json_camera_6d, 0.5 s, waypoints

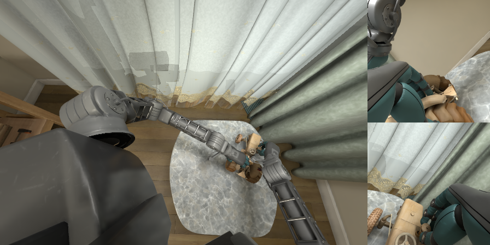R 433 149 692, 9 20 98, 59 -80 11, 9, tips 15 34 124, 25 59 126, 6 57 125, -10 44 56. L 296 227 685, 33 50 80, -82 -25 51, 45, tips 15 -15 124, 21 -74 126, 4 -77 125, -13 -75 121. Base. Camera 1370, 0 -36 -93
{"right": {"position": [0.433, 0.149, 0.692], "rotation": [-0.800, -0.570, 0.190, 0.594, -0.797, 0.110], "gripper": 0.009, "thumb": [0.015, 0.034, 0.124], "index": [0.025, 0.059, 0.126], "middle": [0.006, 0.057, 0.125], "ring": [-0.010, 0.044, 0.056]}, "left": {"position": [0.296, 0.227, 0.685], "rotation": [-0.456, 0.826, -0.331, -0.825, -0.253, 0.505], "gripper": 0.045, "thumb": [0.015, -0.015, 0.124], "index": [0.021, -0.074, 0.126], "middle": [0.004, -0.077, 0.125], "ring": [-0.013, -0.075, 0.121]}, "base": [0.000, 0.000, 0.000]}

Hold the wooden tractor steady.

{"right": {"position": [0.436, 0.145, 0.696], "rotation": [-0.785, -0.588, 0.195, 0.619, -0.728, 0.296], "gripper": 0.000, "thumb": [0.018, 0.050, 0.119], "index": [0.022, 0.047, 0.121], "middle": [0.006, 0.052, 0.123], "ring": [-0.010, 0.043, 0.056]}, "left": {"position": [0.295, 0.227, 0.686], "rotation": [-0.454, 0.827, -0.332, -0.826, -0.252, 0.504], "gripper": 0.031, "thumb": [0.017, -0.036, 0.121], "index": [0.020, -0.061, 0.122], "middle": [0.004, -0.071, 0.124], "ring": [-0.013, -0.072, 0.121]}, "base": [0.000, 0.000, 0.000]}
